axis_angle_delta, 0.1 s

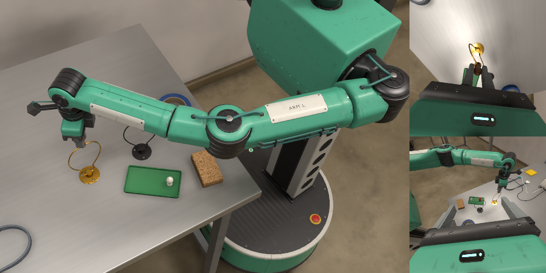R 381 -334 454, 48 73 -49, 86 -49 12, 110. L 680 -176 186, 0 0 -100, -63 -78 0, 18. Camera 924 550 1272, -39 -42 -82, -79 60 7

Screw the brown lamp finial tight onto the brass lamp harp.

right position: 0.0 0.0 0.0; rotation: -0.64 -0.77 -0.06 0.1
left position: 0.0 0.0 0.0; rotation: 0.02 0.02 -1.00 2.9; gripper: 1.3
